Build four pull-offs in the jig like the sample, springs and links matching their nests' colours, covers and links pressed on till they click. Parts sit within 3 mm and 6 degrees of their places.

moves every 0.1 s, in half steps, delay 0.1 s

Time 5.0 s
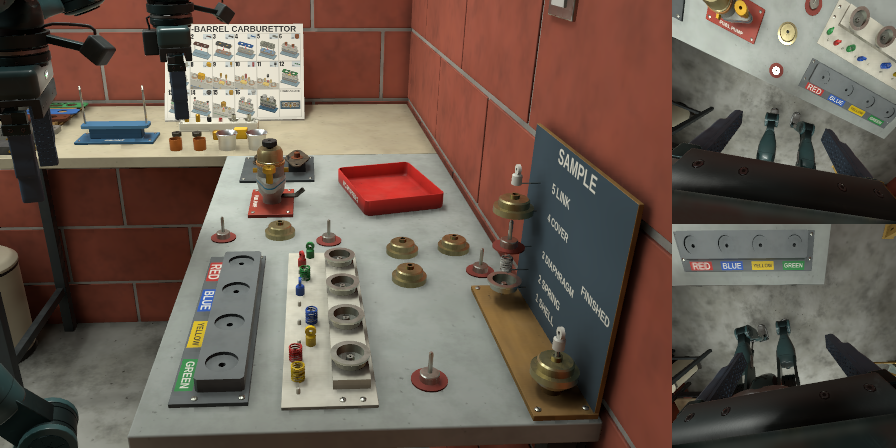C525 R418565417500600499527499404110e418523343 L436565502500600499527499404110e383522552

hold
B501501500
B504505500
B508509501
B512514501
B516519502
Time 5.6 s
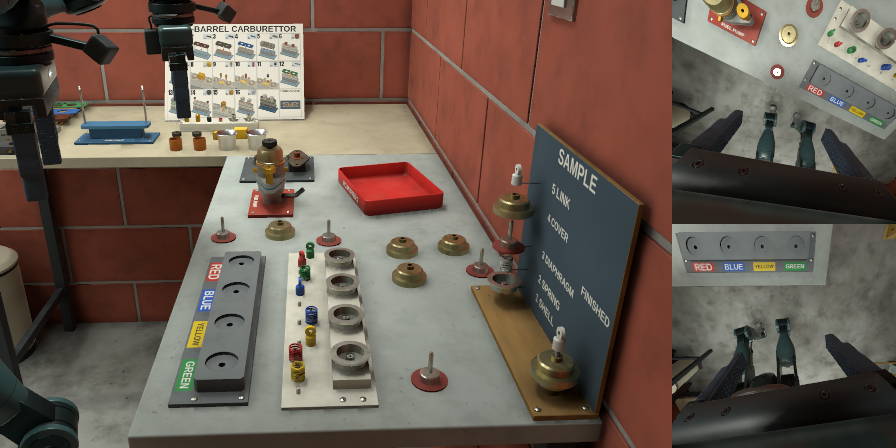C525 R419565420500600499527499404110e420523347 L438565505500600500527499404110e385522556

B519524502
B523527502
B525530502
B528533502
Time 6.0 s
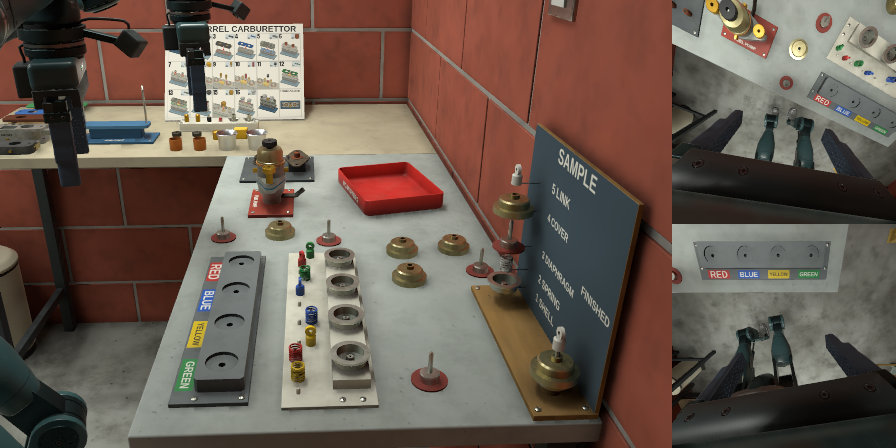C525 R425565432500600499527499404110e427523360 L443565517500600499528499404110e390522569

B530535502
B531537503
B532539503
B533539503
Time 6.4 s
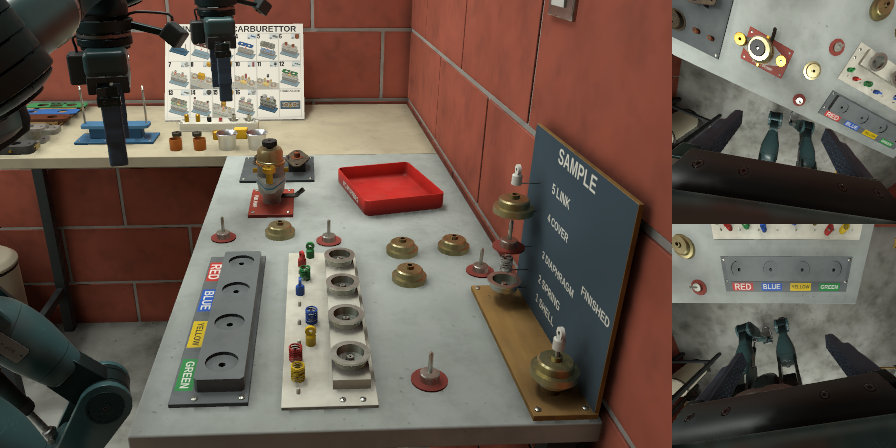C525 R433565450500600499528499404110e436523379 L450565536500600499529499404110e397522588

B533539503
B532539503
B531538503
B530536502
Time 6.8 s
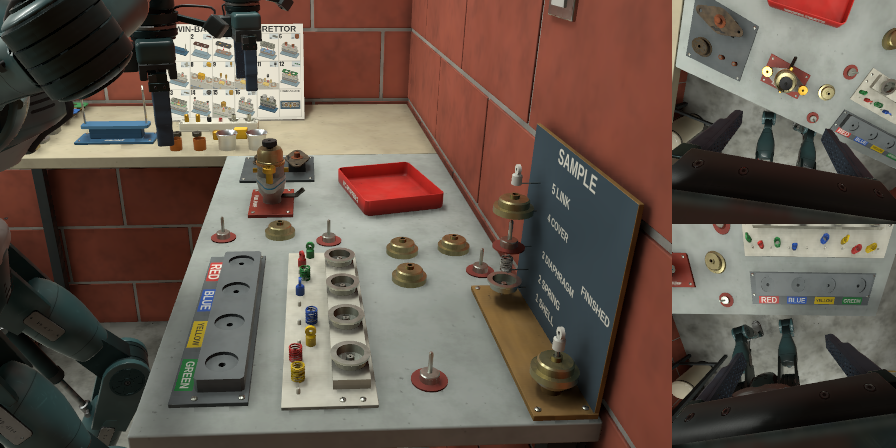C525 R442565471500600499529499404110e445523400 L458565556500600499529499404110e405522608

B528533502
B526530502
B523526502
B519523502
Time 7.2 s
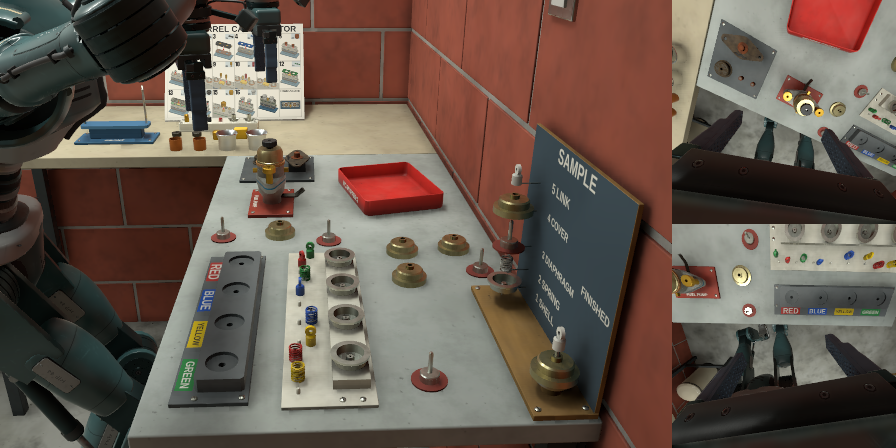C525 R449565488500600499529499404110e452523416 L465565573500600499530499405110e411522623

B516519502
B512515501
B508510501
B504505500
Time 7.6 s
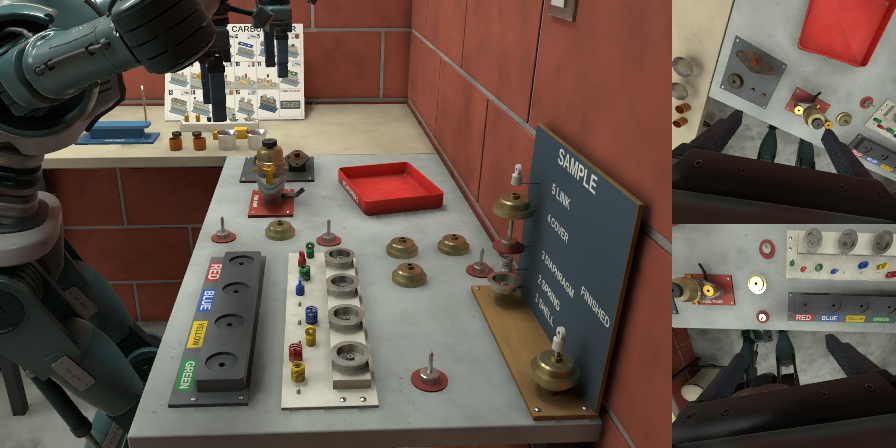C525 R453565497500600499530499405110e456523424 L469565583500600499530499405110e414522631

hold
hold
hold
hold
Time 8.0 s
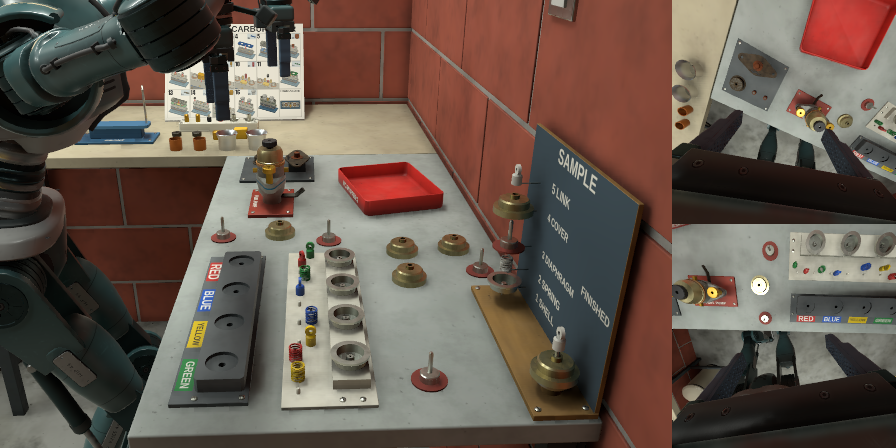C525 R453565498500600499530499405110e456523424 L469565583500600499530499405110e414522632

hold
R500506500 L500506500
R500520500e500518500 L500520500e500518500
R500536500e500536500 L500536500e500536500
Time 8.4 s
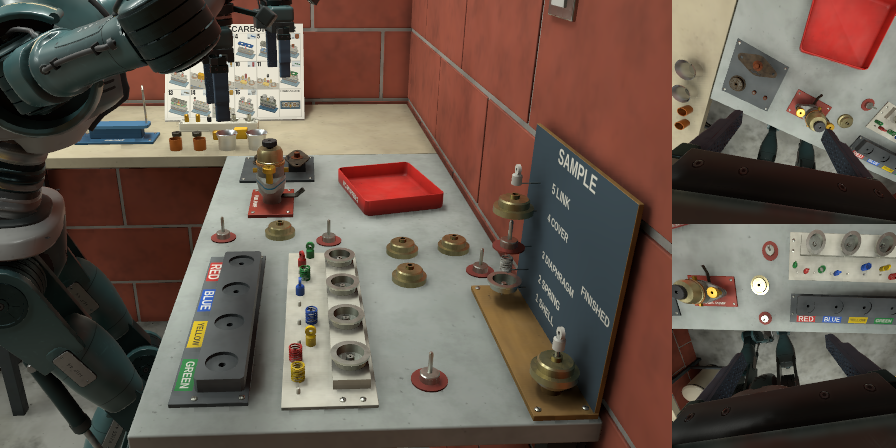C525 R453567498500600499530499405110e456524424 L469567583500600499530499405110e414524632

R500548500e500548500 L500548500e500548500
R500552500e500550500 L500552500e500550500
R500550500e500548500 L500550500e500548500
R500538500e500544500 L500540500e500544500
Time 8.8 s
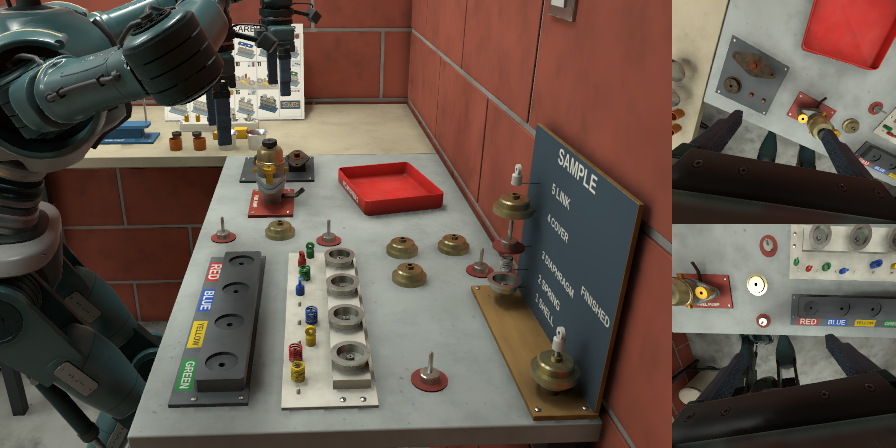C525 R453578498500600499530499405110e456534424 L469577583500600499530499405110e414534632

R500522500e499528502 L500522500e500528497
L500506500
R500500500
hold
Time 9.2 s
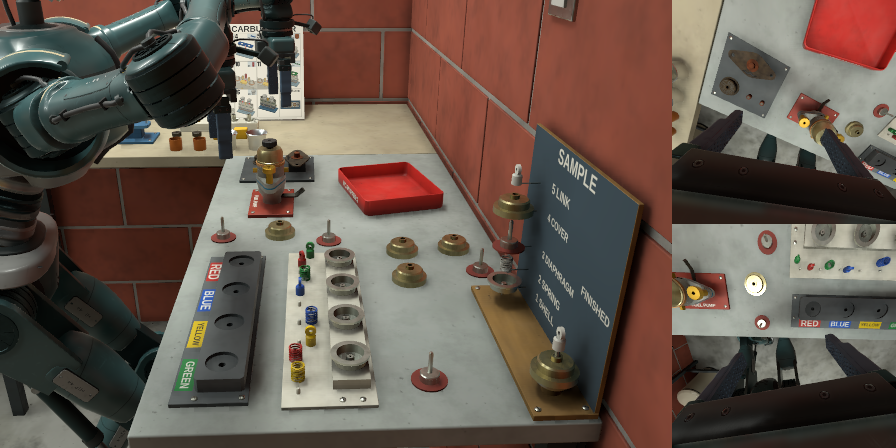C525 R453580498500600499530499405110e456538424 L469580583500600499530499405110e414537632

hold
R503502500500500500460
R514510495500500500460
R527520491500502500460
R552536482500504500463
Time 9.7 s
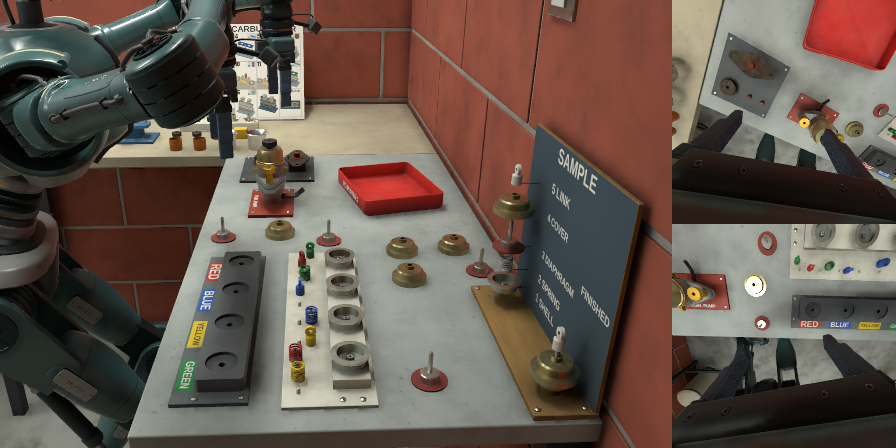C525 R455582497500600499530499405095e456540423 L469580584500600499530499405110e414537632

R572550474500504500500
R585560471500504500500
R587560471501504498500
R589560472501504498500
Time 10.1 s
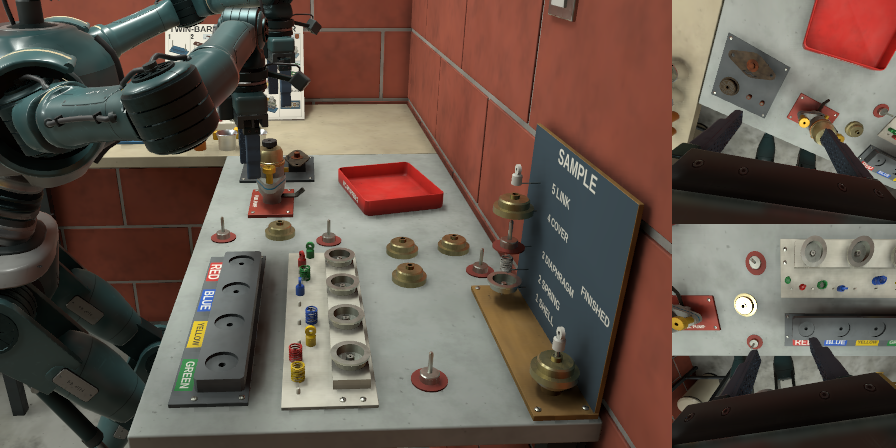C525 R470592492499600499527499404062e455548419 L469580583500600499530499405110e414537632

R590560471501506498500e499522494
R589562469e503520500
R587560471501504498500e506518505
R579556475501504498500
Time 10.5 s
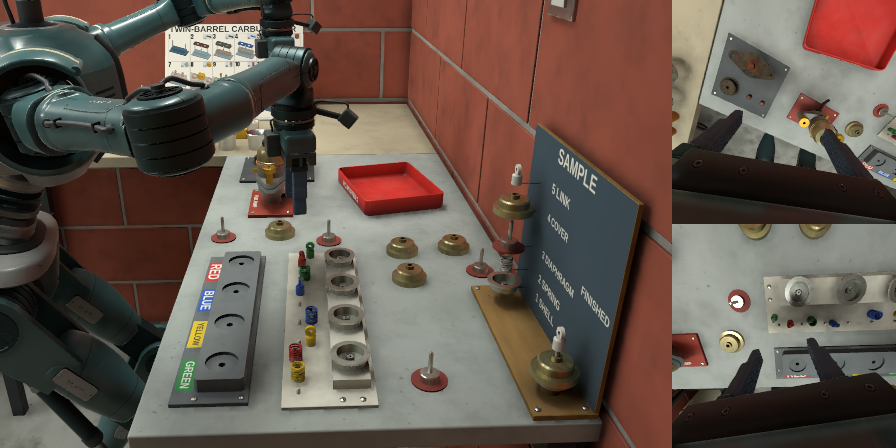C525 R488605485499600500524500403062e455552418 L469580583500600499530499405110e414537632

R570548478501504498500
R549534485
R532520491
R515508496500502497500
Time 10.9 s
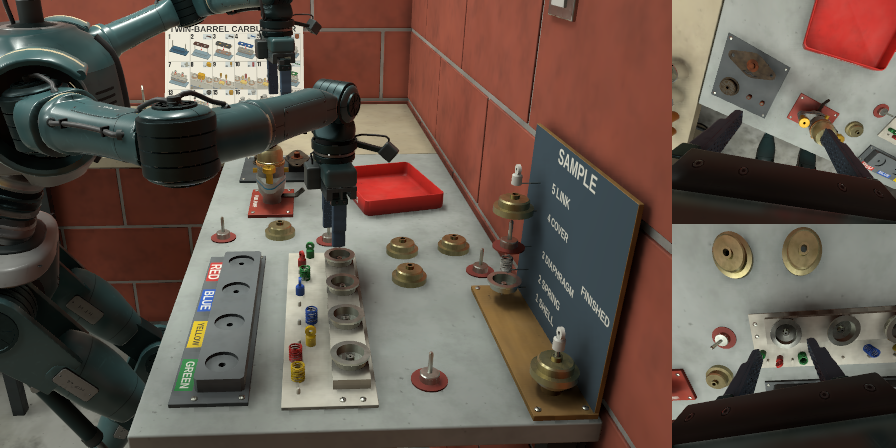C525 R501614481499600500522500402062e457555420 L469580583500600499530499405110e414537632

hold
R500500500
hold
hold
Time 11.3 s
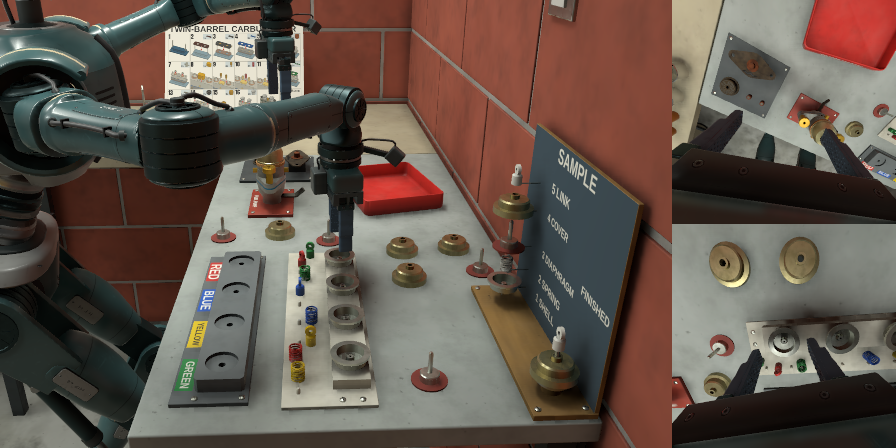C525 R502615480500600500521500402062e457555420 L469580583500600499530499405110e414537632

R499516502
R497532500
R497540500
R498532499502500501477
R498520499
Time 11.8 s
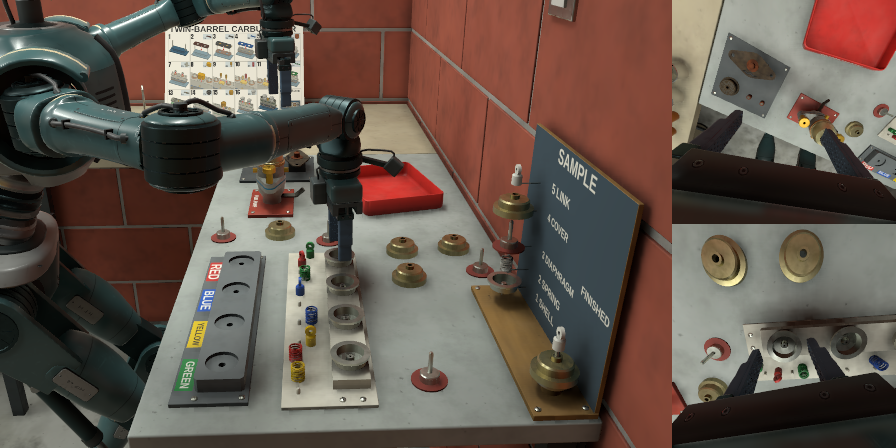C525 R501621480500600500521500402062e457557420 L469580583500600499530499405110e414537632

R500510500500500500500
hold
hold
hold
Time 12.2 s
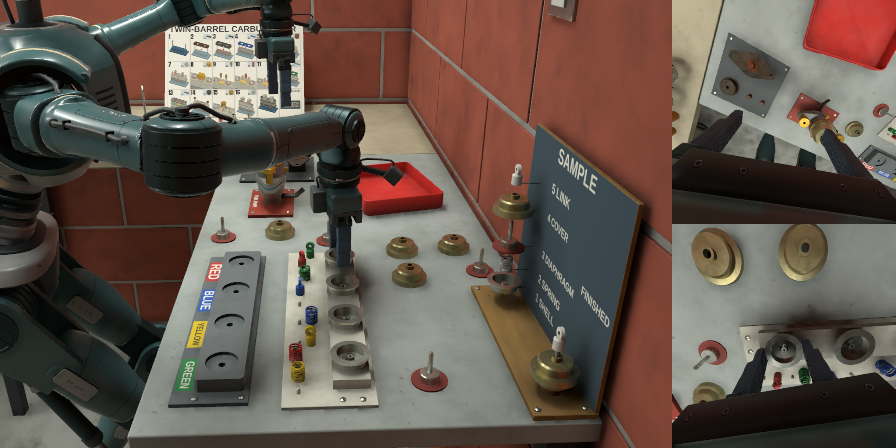C525 R501622480500600500521500402048e457558420 L469580583500600499530499405110e414537632

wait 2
R500488500
R498470499
R491448498
R478440499
R454454501
